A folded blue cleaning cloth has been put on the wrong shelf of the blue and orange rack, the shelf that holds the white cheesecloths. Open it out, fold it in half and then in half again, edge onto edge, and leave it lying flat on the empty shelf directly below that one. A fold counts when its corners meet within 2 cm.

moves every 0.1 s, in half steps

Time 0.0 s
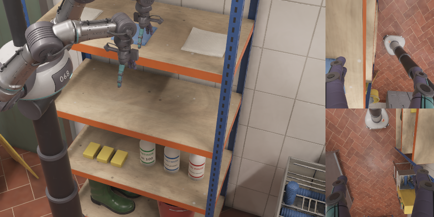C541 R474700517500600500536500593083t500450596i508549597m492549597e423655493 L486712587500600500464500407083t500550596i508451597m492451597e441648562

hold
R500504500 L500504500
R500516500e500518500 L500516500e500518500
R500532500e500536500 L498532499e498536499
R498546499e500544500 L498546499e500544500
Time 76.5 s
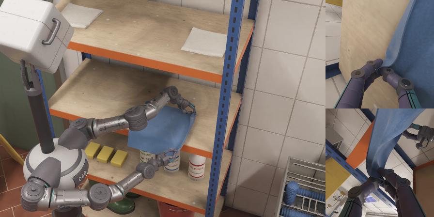C541 R518842567573508567452436560000t500499597i508502598m492500597e442835504 L541841630568573506427568494000t500503597i508499599m492499598e476810586

hold
hold
L498498499
hold
hold
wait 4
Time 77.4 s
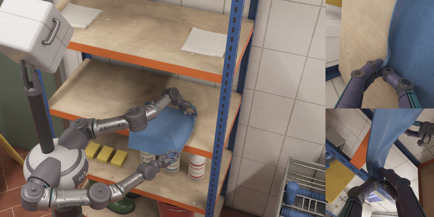C541 R518842566574508566455433559000t500499597i508502598m492500597e442835505 L542842629568573505427568494000t500503597i508499599m492499598e476810585

R479484514487492481500 L479480514500504500500
R458464526476484463500 L458462526500508500500
R451454528473484455500 L450456532500510500500
R451458528473484455500 L450458532500512500500
R446464531471480455500 L445464533500512500500e488474517
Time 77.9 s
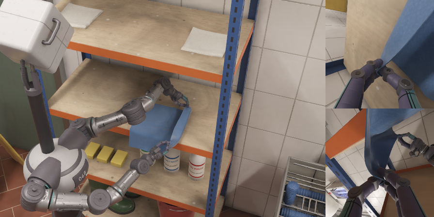C541 R507833573566500575429467562000t500499597i508502598m492500597e442838500 L531833636568573500427568500000t500503597i508499599m492499598e473803588

R439470531471478455500 L439470531500514500500
R436476529473476455500 L433476531500516500500
R432482528472476457500 L431482532500516500500
R429490530471476459500 L431490530500516500500e487482527
R432498528473478460500 L432498528500516500500e489490528
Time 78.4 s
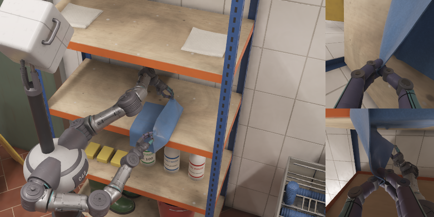C541 R489828582547499588413514547000t500499597i508502598m492500597e443834495 L513828644568573490428569511000t500503597i508499599m492499598e470796594

R437508526477480461500 L434508527500514500500e489494528
R442518523483482463500 L439518524499512502500
R444524522487484464500 L443524521502510501500
R445528520486484466500 L445528520502510501500
R450530517488486471500 L450530519500510500500
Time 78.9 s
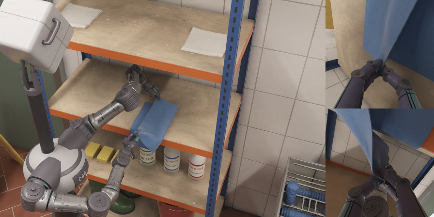C541 R474834588533500594418549529000t500499597i508502598m492500597e442836494 L497834651566573483429568519000t500503597i508499599m492499598e467796602

R455530517491488476500 L456530519500510500500
R459530516494490479500 L459530516500508500500e495518528
R466530514495490484500 L464530513500508500500
R480520508497494491500 L479518508
L493506502
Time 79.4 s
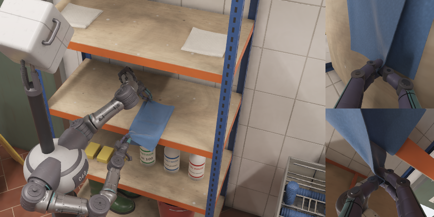C541 R465841591525500597424562520000t500499597i508502598m492500597e441842496 L489840654565573479431568523000t500503597i508499599m492499598e465799608

hold
hold
hold
hold
R501498498
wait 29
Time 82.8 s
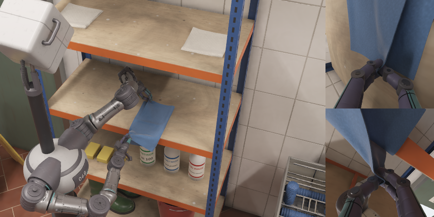C541 R465841591525500597424562520000t500499597i508502598m492500597e441842495 L489840654565573479431568523000t500503597i508499599m492499598e465799608

R493508502500502500500 L486504504e494492506
R487518506 L475510506e487488515
R485524506496494501500 L470514507e487492515
R488526504492490504500 L475516506
R493516502495492503500 L485512506
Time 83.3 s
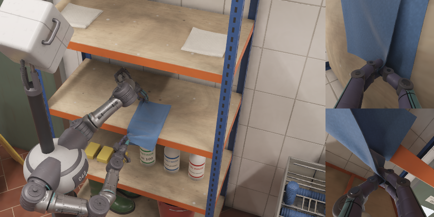C541 R463845592522503597423561516000t500499597i508502598m492500597e440843496 L483843655565573479431568523000t500503597i508499599m492499598e463797611

L495504503
R500500500
hold
hold
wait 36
R512474496501504509500 L513476494500496500500
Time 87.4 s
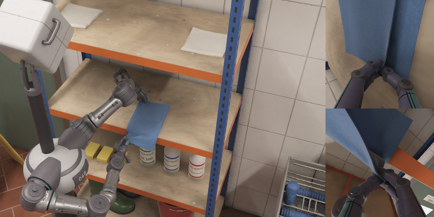C541 R463846592521504598422561515000t500499597i508502598m492500597e440843496 L483844656565573479431568523000t500503597i508499599m492499598e463798612

R524446491505508518500 L525450489500494500500
R527436488507508523500 L527438488499494502500
R525436487507506523500 L523438488499494502500
R518434489508504521500 L513436492501496503500
R513432492510502520500 L506434494503500505500
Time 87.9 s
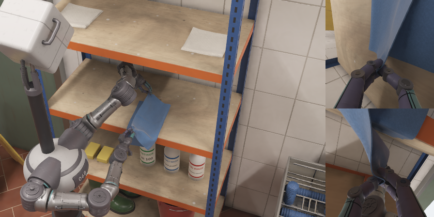C541 R469828589526502596413543523000t500499597i508502598m492500597e443830494 L489827653565574482428567520000t500503597i508499599m492499598e462791605

R508440494509502518500 L499440497503500505500e483472494
R503456497508500515500 L494454500501500504500e477470499
R489492501503498509500 L482492505e482480505
R477528507499498504500 L472530510e490496511
R472548510496498492500 L469548511e498508514
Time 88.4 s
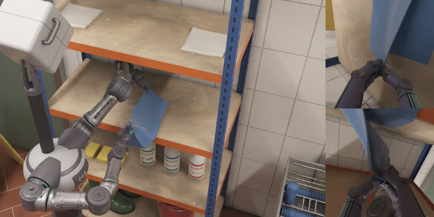C541 R467826590526501597409534524000t500499597i508502598m492500597e444827494 L485824654563576483427565520000t500503597i508499599m492499598e458786606

R473552510497498484500 L472552510499500497500
R477552507498498474500 L474552508500500494500
R479552508499496470500 L477550507498500493500
R481550506499496472500 L481546506
R486546504498496474500 L486544504
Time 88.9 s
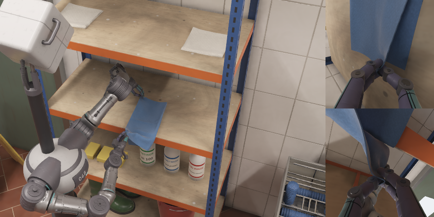C541 R461839592523497597419555520000t500499597i508502598m492500597e441842495 L479838656565573482429568519000t500503597i508499599m492499598e457789611

R491544503497496476500 L486542504
R492540504497496478500 L489538503e504518514
R493524502 L493522502e504514508
Le501506503
L500500500501500498500
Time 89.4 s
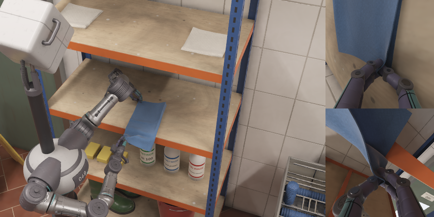C541 R460846592520496598426565518000t500499597i508502598m492500597e438849496 L477844657565573482429568519000t500503597i508499599m492499598e458792613

R500500500
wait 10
Ri500486492
Rt500511493i500491494m500492495
Rt500499497i500501497m500503498
Rt500489499i500510498m500511499
Rt500487500i500511499m500512500
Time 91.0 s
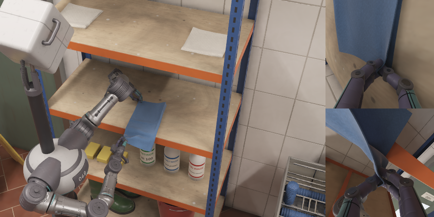C541 R460846592520496598426564518000t500496595i508505597m492504596e438849496 L477844657566573482430568519000t500503597i508499599m492499598e457792614

Rt500488500i500511500m500512500
Rt500495500i500505500m500506500
Ri500502500m500502500
Rt500501500
hold
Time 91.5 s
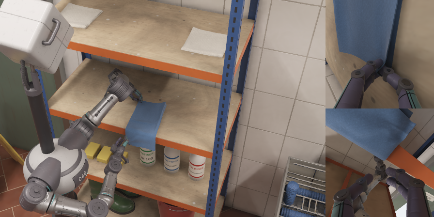C541 R460846592520496598426564518016t500486596i508513596m492513596e438849496 L477844657566573482430568519000t500503597i508499599m492499598e457792614

Ri500499500
hold
hold
hold
hold
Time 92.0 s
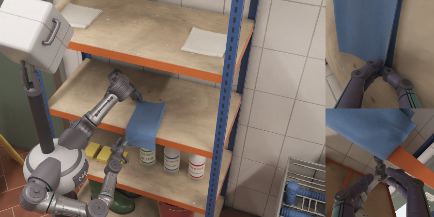C541 R460846592520496598426564518015t500486596i508513596m492513596e438849496 L477844657566573482430568519000t500503597i508499599m492499598e457792614

R494498473t500499500i500502500m500501500
R488498446500502500500
R490498427499506502500
R496498417501512504500
R504496404500518506500
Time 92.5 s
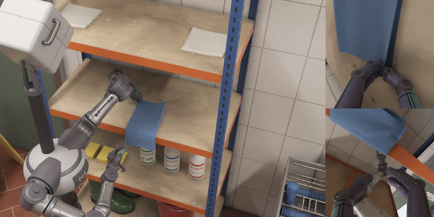C541 R458846578525497597426563521017t500486596i508514596m492514596e435850482 L477844657566573482430568519000t500503597i508499599m492499598e457792614

R509494396499522508500
R511492394501524511500
R512492392501524511500
R514492393501522509500
R516490394503518509500
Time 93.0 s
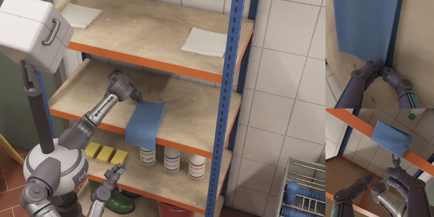C541 R461844549545500589426557537017t500485596i508514596m492514596e423849458 L477844657566573482430568519000t500503597i508499599m492499598e457792614

R520488393505516510500
R522486394506516508500
R520486393506514508500
R520488401504512508500
R512492439503508503500
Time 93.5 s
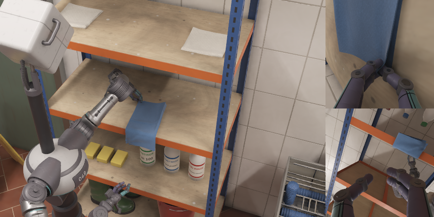C541 R467841520557500582428549549017t500485596i508514596m492514596e407839442 L477844657566573482430568519000t500503597i508499599m492499598e457792614

R505496478502504501500
R501500498
hold
hold
hold
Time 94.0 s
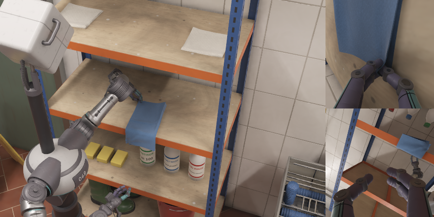C541 R467841518558500581429548551017t500485596i508514596m492514596e405839442 L477844657566573482430568519000t500503597i508499599m492499598e457792614

L503492499t500486492i500513493m500511494
L507486498t500493495i500505495m500504496
L505490497t500504498i500494497m500494498
Lt500510499i500489498m500489499
Lt500511500i500489499m500489500
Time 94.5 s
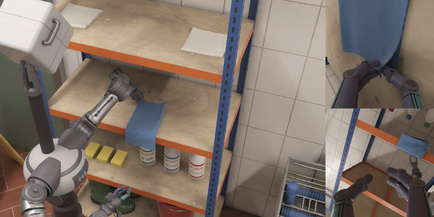C541 R467841518558500581429548551017t500485596i508514596m492514596e405839442 L478842656566573482430568519004t500508596i508493596m492493596e458791613

Li500491500m500491500
Lt500503500i500496500m500496500
Lm500499500
L488494504t500501500
L471488512i500499500m500499500
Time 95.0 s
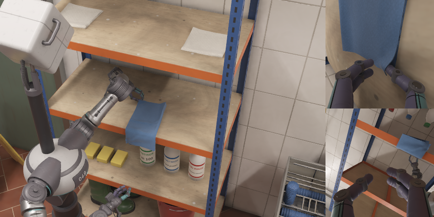C541 R467841518558500581429548551017t500485596i508514596m492514596e405839442 L476841657566573482430568519015t500514596i508487596m492487597e457791613

L468470507503500511500t500505500i500496500m500496500
L482448492508500532500t500505500i500495500m500495500
L506446468512500546500t500503500i500497500e539492433
L529464444513500551500t500505500i500495500m500495500e554506412
L543488426515500551500t500507500i500493500m500493500e556522398
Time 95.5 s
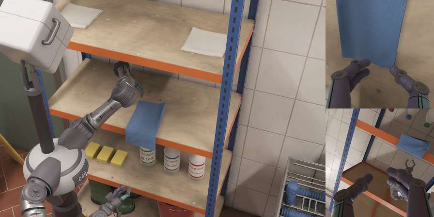C541 R467841518558500581429548551017t500485596i508514596m492514596e405839442 L476832649537592490411538524027t500520596i508481597m492481597e463789601

L550502417515500551500t500510500i500490500m500490500e549536394
L548518419513498551500t500511500i500488500m500488500e539546406
L541532425510498545500e531552419
L526530447507500530500t500505500e519542447
L509514478504500514500
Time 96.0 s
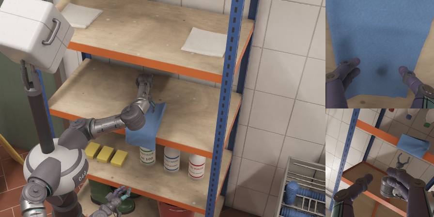C541 R467841518558500581429548551017t500485596i508514596m492514596e405839442 L486837631500600500403500526051t500531596i508469597m492469597e473801578

hold
L499500502
hold
L500510500
L500526500
L500536500
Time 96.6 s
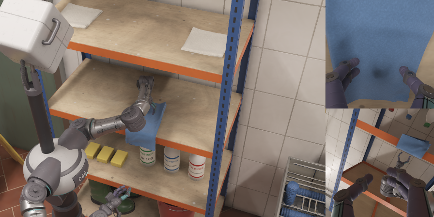C541 R467841518558500581429548551017t500485596i508514596m492514596e405839442 L486840631500600500403500525052t500532596i508468597m492468597e473802577

L500536500
L497524501
hold
L500506500
Lt500501500i500501501
Lm500501501
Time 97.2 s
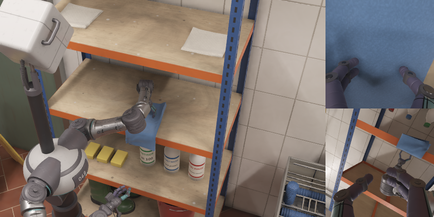C541 R467841518558500581429548551017t500485596i508514596m492514596e405839442 L485845631500600500403500525052t500532596i508468596m492468596e474804577

L503506509
L507506523t500501500
L510506535t500501500i500501501m500501501e503508535
L509506537e503510537
L509506537e501508536
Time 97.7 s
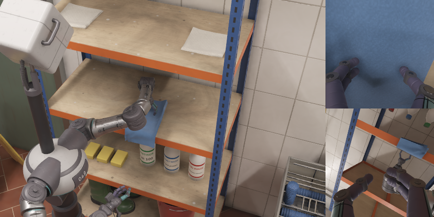C541 R467841517558500581429548551017t500485596i508514596m492514596e405839442 L487845637501600500403501526053t500532596i508468597m492468597e474805583

L509506537m500502501e500508538
L509506537t500501501
L508506539
L507506530m500501500
Lt500501500m500501500
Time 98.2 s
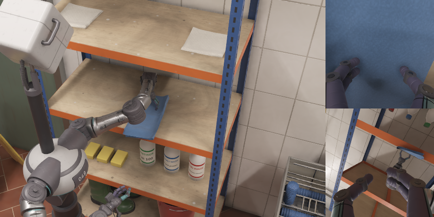C541 R467841517558500581429548551017t500485596i508514596m492514596e405839442 L489844646501600500403501526052t500533597i508469597m492469597e473805592

hold
hold
hold
L499482497500510500500t500497500i500503500m500503500
L495462490501524503500t500495500i500505500m500505500
L493460477503546503500e498480474
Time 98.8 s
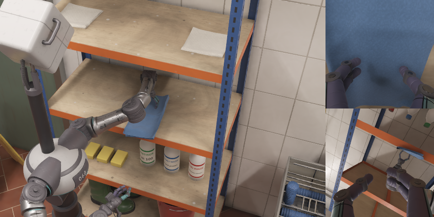C541 R467841518558500581429548551017t500485596i508514596m492514596e405839442 L489841645500600500406500534048t500531596i508471597m492471597e473803592

L490472467504564501500i500504500m500504500e500484462
L487482462504572501500t500498500e498482455
L487486462503574503500t500498500e495482452
L488486460503576503500t500497500i500504500m500504500e492480453
L488486460504576501500t500492499i500507499m500507499e490480455
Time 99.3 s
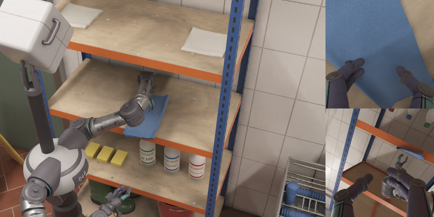C541 R467841518558500581429548551017t500485596i508514596m492514596e405839442 L486835635500600504446496584040t500527596i508475597m492475597e472798580

L487488462504574501500t500498500i500501500m500501500e488480454
L487488462503574503500t500501500i500498500m500498500
L486488460503574503500i500496500e465452459
L485490455507568504500e432416463
L484494446530544510500e426434432
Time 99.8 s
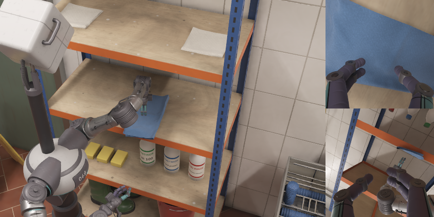C541 R467841518558500581429548551017t500485596i508514596m492514596e405839442 L482833624501600508510492599038t500525596i508475597m492476597e463786569

L484498438554516514500m500499500e441488392
L486502441558500515500e449512397
L485506451550494514500e433480447
L485506457545496510500e425450490
L486512451547502503500e429448506
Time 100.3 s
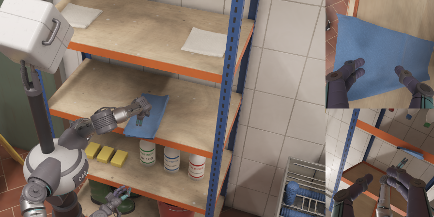C541 R467841518558500581429548551017t500485596i508514596m492514596e405839442 L478833611490585552519450585039t500526596i508475597m492475597e445779551

L488522441551508493500e443464507
L488536441546514481500e460482500
L485550449539522471500e479496493
L490558465528520473500e509512486
L497558482520510483500e536530480
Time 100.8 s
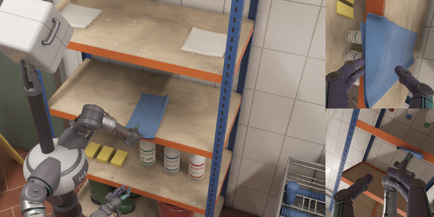C541 R467841518558500581429548551017t500485596i508514596m492514596e405839442 L475843598511559580517420557039t500526596i508475597m492475597e437775550

L500542494513502494500e536530487
L500518500
L499502502501498498500
hold
hold
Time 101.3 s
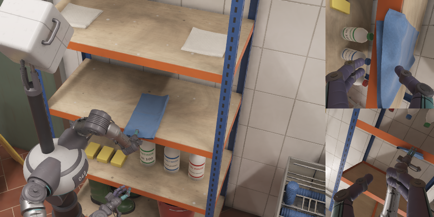C541 R467841518558500581429548551017t500485596i508514596m492514596e405839442 L475849597514554583514416552039t500526596i508475597m492475597e442779548

L503500511e508498509
L505500525e518494521
L507500530e522492528
L509500530t500499500i500501500m500501500e522492530
L506498521t500498500e515494526
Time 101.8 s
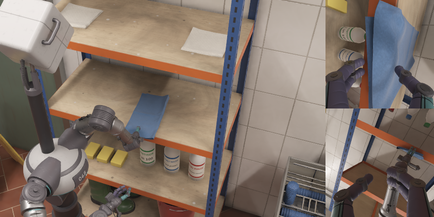C541 R467841518558500581429548551017t500485596i508514596m492514596e405839442 L476849603513554583514416552039t500526596i508475597m492475597e446778553

L502496507t500494499i500504500m500505500e505492518
L499496497t500498500i500502500m500502500e499492515
L497496495t500496500i500505500m500505500e499492515
L499496496t500496500i500505500m500505500e500492513
L499496497t500495500i500505500m500505500e500494513
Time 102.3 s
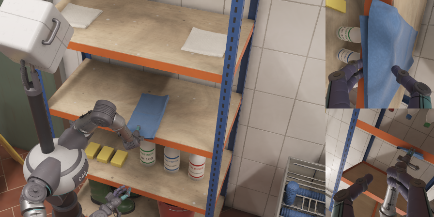C541 R467841518558500581429548551017t500485596i508514596m492514596e405839442 L477848603513554583514416552029t500521596i508480597m492480597e446776557

L499496497t500495500i500505500m500505500e499496510
L499496497t500499500i500501500m500501500
L499496496t500494498i500504499m500505499
L499496496t500498500i500502500m500502500
L499496497t500496500i500505500m500505500
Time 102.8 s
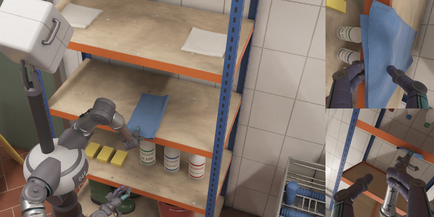C541 R467841518558500581429548551017t500485596i508514596m492514596e405839442 L476847602513554583514416552018t500514595i508485596m492486596e446775559

L497496497t500497501m500504501
Lt500496500i500504500m500505500
Lt500496500i500505500m500505500
Lt500495500m500506500
Lt500496500i500505500m500505500
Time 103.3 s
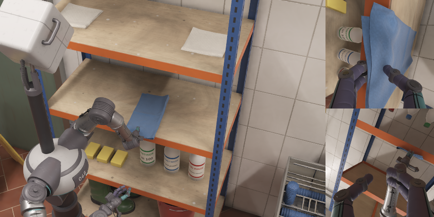C541 R467841518558500581429548551017t500485596i508514596m492514596e405839442 L476847601513554583514416552007t500509596i508490597m492492597e445774559

Lt500496500i500505500m500506500
Lt500495500i500505500m500506500
Li500505500m500506500
Lt500495500i500505500m500501499
Li500506499
Lt500498499i500507499
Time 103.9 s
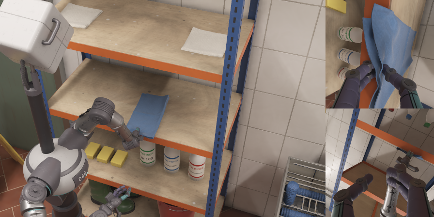C541 R467841518558500581429548551017t500485596i508514596m492514596e405839442 L476846601513554583514416552000t500506598i508495598m492494598e445774559

Lt500495498i500504498m500505498
Lt500491496i500507497m500509497
Lt500489495i500507496m500509497
hold
L501496503497500501500t500491496i500506497m500507497
L503484509488500504500t500492496i500505497
L506472521479500506500t500493497
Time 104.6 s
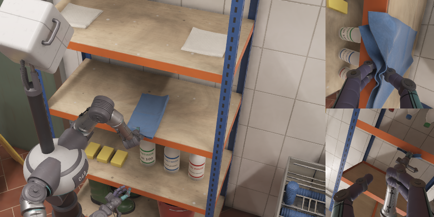C541 R467841517558500581429548551017t500485596i508514596m492514596e405839442 L476845602513557581516418555000t500505597i508496597m492493599e444772562

L508464534470500507500i500505498
L511458544465500510500t500494497
L512456552462498513500t500493497i500507498m500523494e459478575
L514456555462498513500i500507497m500519494e469490517
L515454549466500508500t500495498i500506498m500506498e484496497
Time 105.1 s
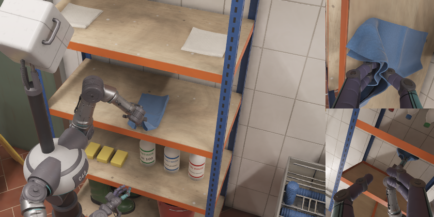C541 R467841518558500581429548551017t500485596i508514596m492514596e405839442 L479835612505581558522442579000t500504597i508496598m492496598e434765580

L517456552470502507500e498498512
L515460557472502508500e507502532
L517460558472502508500e512504546
L517460558474502508500m500506497e516510554
L516464560477500507500e523516552
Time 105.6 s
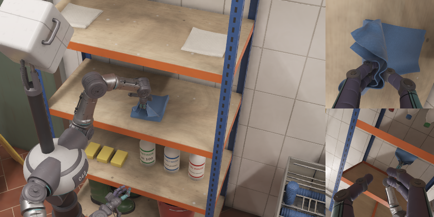C541 R467841518558500581429548551017t500485596i508514596m492514596e405839442 L483824627500594535526466591000t500504597i508496598m492496598e436766589

L516472562479500506500e532520544
L516478560484500505500e538524538
L516486560489500503500e539528534
L516490560493500502500e536532539
L518490561493502502500e532538550
